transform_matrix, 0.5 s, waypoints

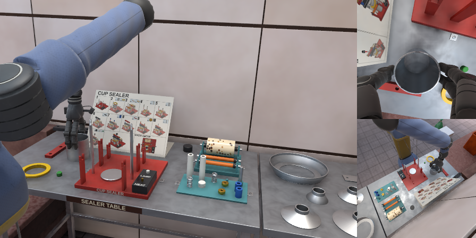R 752 32 90, 0 0 -100, -99 -17 0, 99, tips 0 -61 177, 15 61 178, -15 60 178. Base. Camera -452 -700 659, 93 20 -32, 22 -97 4
matrix: 0.171 -0.985 -0.005 0.752 -0.985 -0.171 -0.002 0.032 0.001 0.005 -1.000 0.090; gripper: 0.099; thumb: 0.000 -0.061 0.177; index: 0.015 0.061 0.178; middle: -0.015 0.060 0.178
base: 0.000 0.000 0.000

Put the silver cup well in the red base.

matrix: 0.171 -0.985 -0.005 0.752 -0.985 -0.171 -0.002 0.032 0.001 0.005 -1.000 0.102; gripper: 0.080; thumb: 0.000 -0.038 0.175; index: 0.015 0.041 0.177; middle: -0.015 0.041 0.177
